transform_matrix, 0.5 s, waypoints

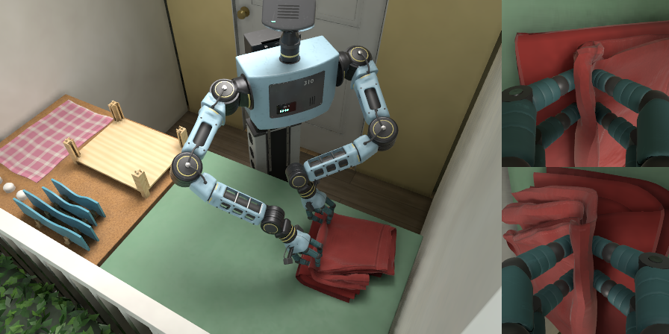R 523 -102 68, 39 51 -76, -46 -61 -64, 4, tips 19 -12 129, 19 8 128, -19 9 128, -19 -11 129. L 383 5 67, 31 40 -86, 52 69 50, 3, tips 18 11 129, 19 -8 128, -19 -9 128, -19 11 129. Base. Camera 1121 -462 1282, -65 18 -74, 33 94 -6
right matrix: 0.795 -0.463 0.392 0.523 -0.607 -0.609 0.512 -0.102 0.002 -0.645 -0.765 0.068; gripper: 0.004; thumb: 0.019 -0.012 0.129; index: 0.019 0.008 0.128; middle: -0.019 0.009 0.128; ring: -0.019 -0.011 0.129
left matrix: -0.795 0.523 0.307 0.383 0.606 0.688 0.399 0.005 -0.003 0.503 -0.864 0.067; gripper: 0.003; thumb: 0.018 0.011 0.129; index: 0.019 -0.008 0.128; middle: -0.019 -0.009 0.128; ring: -0.019 0.011 0.129
base: 0.000 0.000 0.000

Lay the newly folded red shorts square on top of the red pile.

right matrix: 0.797 -0.461 0.389 0.514 -0.603 -0.610 0.513 -0.113 0.001 -0.644 -0.765 0.055; gripper: 0.000; thumb: 0.018 0.008 0.119; index: 0.019 -0.017 0.112; middle: -0.019 -0.018 0.111; ring: -0.019 0.019 0.111
left matrix: -0.802 0.517 0.299 0.375 0.597 0.696 0.399 -0.006 -0.002 0.498 -0.867 0.054; gripper: 0.000; thumb: 0.018 -0.007 0.120; index: 0.019 0.018 0.111; middle: -0.019 0.019 0.111; ring: -0.019 -0.019 0.111
